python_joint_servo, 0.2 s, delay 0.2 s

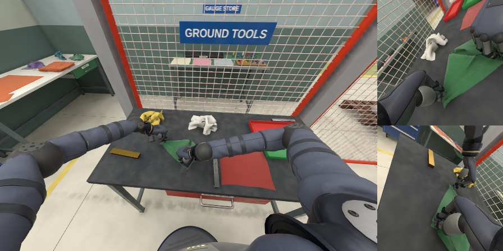R joints 64 43 -99 115 28 -50 59, 457 -81 866, 1 0 -100, 83 56 1, 0, tips 15 40 125, 22 50 126, 4 49 126, -13 47 122, -28 49 109. L joints 78 17 -106 63 106 -33 -29, 622 7 878, 0 0 -100, -44 90 0, 0, tips 16 -52 123, 24 -52 126, 5 -44 124, -12 -47 122, -28 -49 110. Torso joints 766. Base. Head -15 45. Camera 128 -21 1480, 68 -18 -71, -26 -97 0
right.servo_j([1.120, 0.757, -1.737, 2.007, 0.483, -0.881, 1.034])
right.gripper.move(0.000)
right.move_thumb(0.015, 0.040, 0.125)
right.move_index(0.022, 0.050, 0.126)
right.move_middle(0.004, 0.049, 0.126)
right.move_ring(-0.013, 0.047, 0.122)
right.move_little(-0.028, 0.049, 0.109)
left.servo_j([1.356, 0.302, -1.846, 1.097, 1.856, -0.572, -0.505])
left.gripper.move(0.000)
left.move_thumb(0.016, -0.052, 0.123)
left.move_index(0.024, -0.052, 0.126)
left.move_middle(0.005, -0.044, 0.124)
left.move_ring(-0.012, -0.047, 0.122)
left.move_little(-0.028, -0.049, 0.110)
torso.move(0.766)
base.move(0.000, 0.000, 0.000)
head.move(-0.260, 0.786)

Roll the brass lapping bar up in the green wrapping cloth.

right.servo_j([1.117, 0.756, -1.738, 2.003, 0.483, -0.879, 1.034])
right.move_thumb(0.020, 0.077, 0.105)
right.move_index(0.019, 0.029, 0.116)
right.move_middle(0.005, 0.037, 0.120)
right.move_little(-0.027, 0.049, 0.109)
left.servo_j([1.357, 0.303, -1.845, 1.097, 1.857, -0.575, -0.504])
left.move_thumb(0.015, -0.043, 0.124)
left.move_index(0.021, -0.050, 0.125)
left.move_middle(0.004, -0.050, 0.125)
left.move_ring(-0.012, -0.051, 0.122)
left.move_little(-0.028, -0.053, 0.110)
head.move(-0.259, 0.787)
